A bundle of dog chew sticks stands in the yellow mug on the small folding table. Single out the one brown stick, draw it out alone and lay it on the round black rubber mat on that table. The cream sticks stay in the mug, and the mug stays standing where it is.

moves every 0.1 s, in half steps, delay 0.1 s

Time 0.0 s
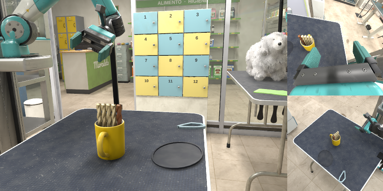C513 R452504437460542419412458522094e442423491

hold
R498502494500506487500
R497504486499514468500
R496508476500528445500
R494512470502542427500
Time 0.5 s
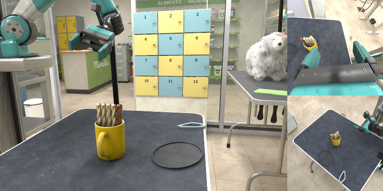C513 R451505435461550422408477531094e439420487

R492514467503552418500
R493516468505560418494
R494520472505566420500
R496522476506570421495
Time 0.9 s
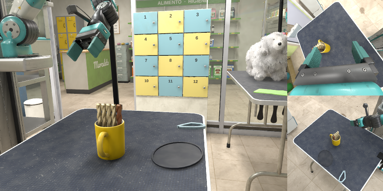C513 R450508429467570437424520562088e431413478

R497522480508574427500
R500522481511578430496
R503522484513578436500
R505520485514580438496
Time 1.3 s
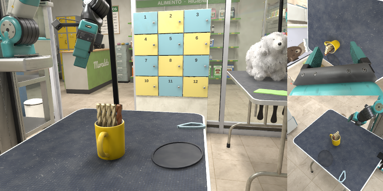C513 R450513424481589459490540591079e420407467

R508520487515586442500
R511520488518588443496
R515520488521588446500
R514518486522588450497
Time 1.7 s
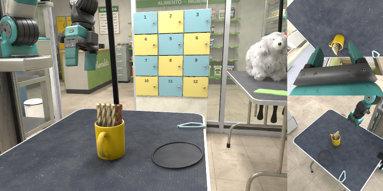C513 R452517422497597474550523584071e415406461

R518516485526588453500
R518512485528588454496
R520510484529588456500
R519510483531590457496
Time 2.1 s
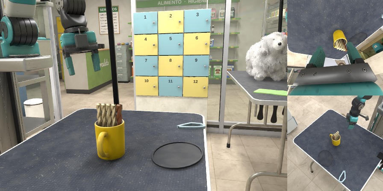C513 R455520419519597488592487538064e412407454

R521510480534588458500
R519508476538588457500
R519506474540586458500
R516504473543584459500
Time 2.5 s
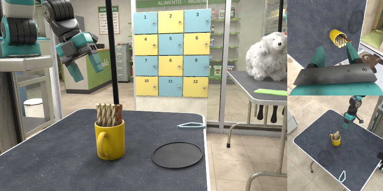C513 R460522414545589493582456463060e409410443

R513504472543582459500
R511506471545582459497
R510506469549582457500
R508506468550580455500
